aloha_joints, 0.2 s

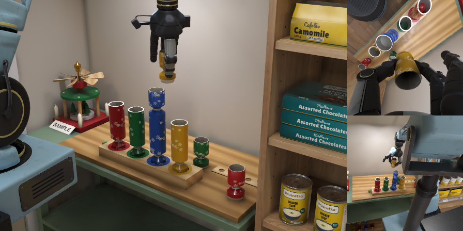R joints -1 20 -7 108 8 48 -51, 678 -27 335, 7 6 -100, 76 65 9, 28, tips 0 -27 175, 30 95 176, 0 24 178, -30 95 177. Torso joints 549. Camera -440 -733 717, 79 49 -38, 52 -85 -1
[-0.024, 0.354, -0.120, 1.888, 0.146, 0.844, -0.889, 0.18, 0.000, -0.027, 0.175, 0.030, 0.095, 0.176, 0.000, 0.024, 0.178, -0.030, 0.095, 0.177, 0.549]

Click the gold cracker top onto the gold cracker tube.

[0.011, 0.272, -0.160, 1.955, 0.134, 0.863, -0.860, 0.08, 0.000, -0.019, 0.173, 0.030, 0.095, 0.176, 0.000, 0.009, 0.173, -0.030, 0.096, 0.176, 0.549]
